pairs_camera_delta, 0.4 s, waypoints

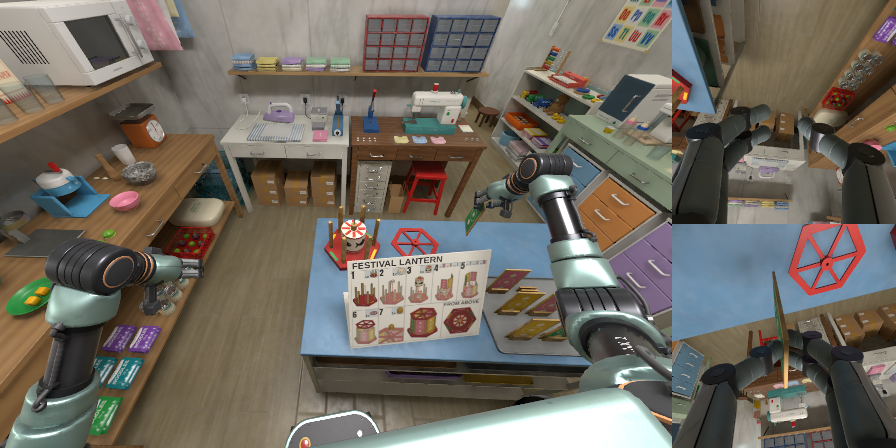R 476 -61 752, 2 27 96, -97 -21 8, 0, tips 0 -8 144, 12 7 146, -12 7 146. L -364 116 561, -7 24 97, -99 11 -10, 26, tips 0 22 145, 12 -21 147, -12 -20 146. Base. Camera 804, 0 -69 -73

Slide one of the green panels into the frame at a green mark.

R: position x=-105 y=-24 z=-23 rotation rx=-1.8 ry=-20.2 rz=-20.3 thumb thumb_x=+0 thumb_y=+28 thumb_z=-18 index index_x=+0 index_y=-23 index_z=-13 middle middle_x=+0 middle_y=-23 middle_z=-13 | L: position x=+0 y=+0 z=+0 thumb thumb_x=+0 thumb_y=+0 thumb_z=+0 index index_x=+0 index_y=-1 index_z=-1 middle middle_x=+0 middle_y=+0 middle_z=+0 | base forward=+0 left=+0 turn_left=+0.0
